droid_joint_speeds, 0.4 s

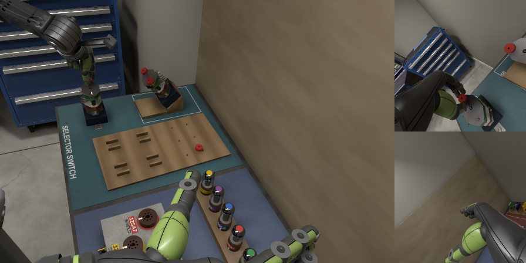R joints 43 68 0 141 -137 80 -49, 448 -293 436, 82 55 -14, 57 -82 6, 96, tips 15 -12 123, 21 106 124, 4 106 125, -13 107 122, -28 104 102. L joints 108 78 -109 130 61 -108 122, 363 411 127, -1 1 -100, -26 -97 -1, 15, tips 15 -32 124, 24 -62 125, 6 -62 125, -10 -40 62, -21 -40 56. Torso joints 422. Base. Camera 328 -418 684, 32 65 -69, 92 -37 9

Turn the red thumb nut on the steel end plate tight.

[0.00, 0.00, 0.00, 0.00, 0.00, 0.00, 0.00, 0.00, 0.000, 0.000, 0.000, 0.000, 0.000, 0.000, 0.000, 0.000, 0.000, 0.000, 0.000, 0.000, 0.000, 0.000, 0.000, -0.01, 0.68, 0.13, 0.22, -0.25, 0.99, -1.79, 1.00, 0.000, -0.003, 0.001, 0.000, 0.003, 0.000, 0.000, 0.000, 0.000, 0.000, -0.003, -0.007, -0.001, 0.000, -0.004, 0.000, 0.000, 0.000, 0.000]
